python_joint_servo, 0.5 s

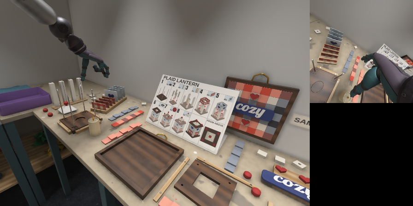R joints -21 21 -18 112 13 11 -5, 551 55 275, 0 0 -100, 100 0 0, 96, tips 15 -12 123, 23 106 124, 6 106 125, -10 40 66, -21 39 60. Torso joints 777. Base. Camera 239 -646 466, 67 62 -41, 69 -72 4
arm.servo_j([-0.367, 0.369, -0.309, 1.961, 0.219, 0.188, -0.087])
arm.gripper.move(0.096)
arm.move_thumb(0.015, -0.012, 0.123)
arm.move_index(0.023, 0.106, 0.124)
arm.move_middle(0.006, 0.106, 0.125)
arm.move_ring(-0.010, 0.040, 0.066)
arm.move_little(-0.021, 0.039, 0.060)
torso.move(0.777)
base.move(0.000, 0.000, 0.000)

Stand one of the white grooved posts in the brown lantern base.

arm.servo_j([-0.678, 0.414, -0.565, 1.974, 0.137, 0.193, 0.192])
arm.gripper.move(0.081)
arm.move_thumb(0.015, 0.000, 0.124)
arm.move_index(0.023, 0.091, 0.125)
arm.move_middle(0.006, 0.094, 0.125)
arm.move_ring(-0.010, 0.041, 0.066)
arm.move_little(-0.020, 0.038, 0.060)
